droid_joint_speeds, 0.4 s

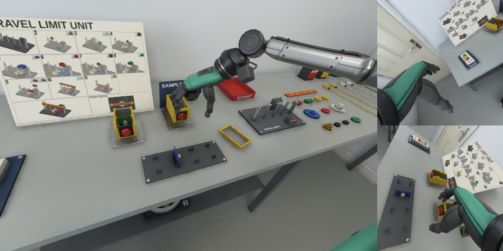R joints 128 66 -110 105 118 -54 -32, 540 -202 104, 2 3 -100, 48 88 3, 73, tips 15 2 125, 24 91 125, 6 91 125, -10 40 66, -22 39 59. L joints -57 69 131 119 108 -106 13, 287 443 316, 0 0 -100, -100 0 0, 96, tips 15 12 123, 21 -106 124, 4 -106 125, -13 -107 122, -28 -104 102. Torso joints 146. Base. Head -21 28. Camera 197 -33 389, 67 -32 -67, -35 -93 9

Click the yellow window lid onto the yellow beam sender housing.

[-0.16, 0.14, 0.12, -0.55, 0.53, -1.04, -1.71, 0.24, 0.000, 0.000, 0.000, 0.000, 0.000, 0.000, 0.000, 0.000, 0.000, 0.000, 0.000, 0.000, 0.000, 0.000, 0.000, 0.00, -0.01, -0.02, 0.01, 0.00, 0.02, 0.00, 0.00, 0.000, 0.000, 0.000, 0.000, 0.000, 0.000, 0.000, 0.000, 0.000, 0.000, 0.000, 0.000, 0.000, 0.000, 0.000, 0.004, 0.000, 0.000, 0.000, 0.00, 0.00]
